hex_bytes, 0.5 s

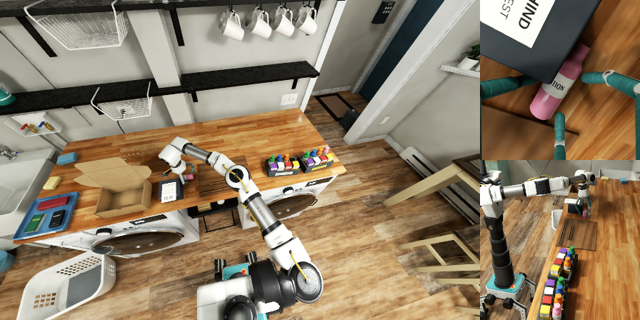R -345 884 526, -4 98 20, -23 -20 95, 67, tips 0 -40 199, 35 20 199, -35 20 199. Camera 1935, 0 80 59, 100 0 0

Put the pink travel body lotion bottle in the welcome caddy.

800800800800800800CC88008EC7E77107747DA8E47797DB
